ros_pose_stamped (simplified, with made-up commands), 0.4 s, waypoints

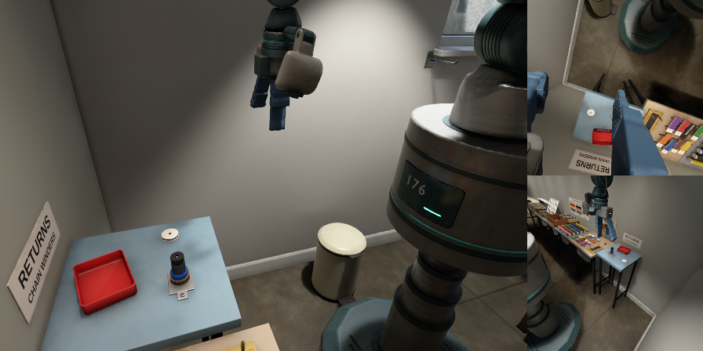R 430 -186 280, 0 0 -100, 0 100 0, 90. Base. Camera 702 364 496, -36 -80 -49, -92 40 3
pose: {position: {x: 0.4296, y: -0.1855, z: 0.2798}, orientation: {x: 0.000, y: -1.000, z: -0.001, w: 0.001}}
gripper: {position: 0.0900}
base: {forward: 0.0000, left: 0.0000, turn_left: 0.000}

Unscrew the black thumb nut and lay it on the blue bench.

pose: {position: {x: 0.4290, y: -0.1855, z: 0.2801}, orientation: {x: 0.000, y: -1.000, z: 0.000, w: 0.001}}
base: {forward: 0.0947, left: -0.0063, turn_left: 0.001}
